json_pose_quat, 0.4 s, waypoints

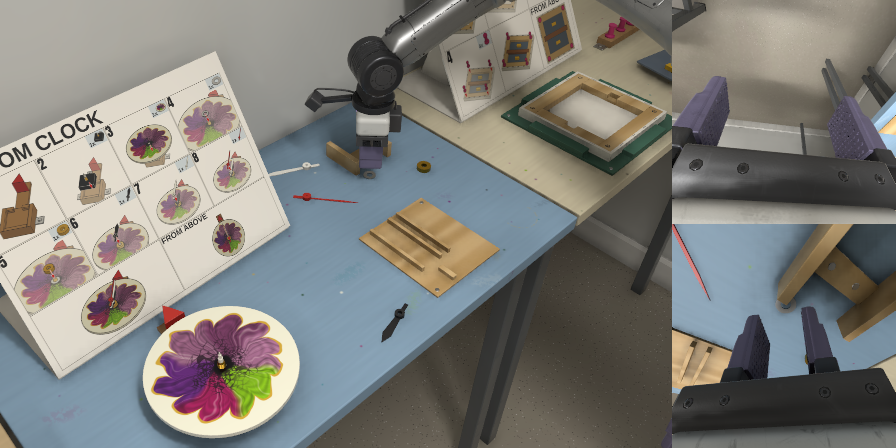R 170 -737 50, 0 0 -100, -70 -71 0, 33. L 447 -40 263, 0 0 -100, 0 -100 0, 94. Base. Camera 881 -57 798, -50 -54 -68, -74 68 1
{"right": {"position": [0.170, -0.737, 0.050], "rotation": [0.001, -0.925, 0.381, -0.001], "gripper": 0.033}, "left": {"position": [0.447, -0.040, 0.263], "rotation": [0.000, 1.000, 0.000, 0.000], "gripper": 0.094}, "base": [0.000, 0.000, 0.000]}

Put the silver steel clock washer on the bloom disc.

{"right": {"position": [0.169, -0.738, 0.009], "rotation": [0.000, -0.925, 0.380, -0.001]}}
